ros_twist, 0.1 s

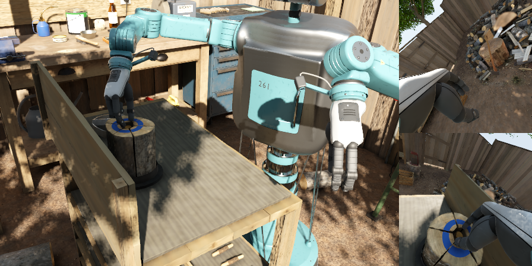R 614 -206 185, -7 23 -97, 96 28 0, 14, tips 15 27 125, 15 67 126, 6 44 74. L 586 351 243, 3 8 -100, -87 -48 -7, 47, tips 16 -15 125, 21 -78 126, 4 -78 126. Base. Camera 1174 482 620, -69 -54 -48, -62 78 2

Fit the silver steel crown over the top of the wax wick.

right_twist: {linear: {x: 0.000, y: 0.000, z: 0.000}, angular: {x: 0.00, y: 0.00, z: 0.00}}
right_gripper: {position: 0.014}
right_thumb: {thumb_x: 0.000, thumb_y: 0.000, thumb_z: 0.000}
right_index: {index_x: 0.000, index_y: 0.000, index_z: 0.000}
right_middle: {middle_x: 0.000, middle_y: 0.000, middle_z: 0.000}
left_twist: {linear: {x: 0.000, y: 0.000, z: 0.000}, angular: {x: 0.00, y: 0.00, z: 0.00}}
left_gripper: {position: 0.048}
left_thumb: {thumb_x: 0.000, thumb_y: 0.000, thumb_z: 0.000}
left_index: {index_x: 0.000, index_y: 0.000, index_z: 0.000}
left_middle: {middle_x: 0.000, middle_y: 0.000, middle_z: 0.000}
cmd_vel: {linear: {x: 0.000, y: 0.000}, angular: {z: 0.00}}
